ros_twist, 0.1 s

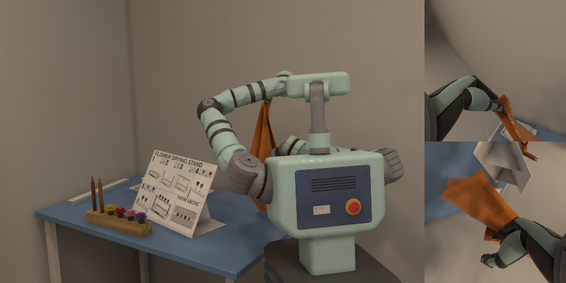R 497 -46 294, 75 -60 -28, 59 80 -12, 22, tips 13 15 105, 12 64 106, 5 37 62. L 537 12 514, 61 0 -79, -78 -20 -60, 0, tips 11 -35 106, 14 -48 107, 5 -38 52. Base. Camera -1205 565 746, 96 -18 -21, -19 -98 -2

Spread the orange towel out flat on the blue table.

right_twist: {linear: {x: 0.000, y: 0.000, z: 0.000}, angular: {x: 0.00, y: 0.00, z: 0.00}}
right_gripper: {position: 0.023}
right_thumb: {thumb_x: 0.000, thumb_y: 0.000, thumb_z: 0.000}
right_index: {index_x: 0.000, index_y: 0.000, index_z: 0.000}
right_middle: {middle_x: 0.000, middle_y: 0.000, middle_z: 0.000}
left_twist: {linear: {x: 0.000, y: 0.000, z: 0.000}, angular: {x: 0.00, y: 0.00, z: 0.00}}
left_gripper: {position: 0.000}
left_thumb: {thumb_x: 0.000, thumb_y: 0.000, thumb_z: 0.000}
left_index: {index_x: 0.000, index_y: 0.000, index_z: 0.000}
left_middle: {middle_x: 0.000, middle_y: 0.000, middle_z: 0.000}
cmd_vel: {linear: {x: 0.000, y: 0.000}, angular: {z: 0.00}}
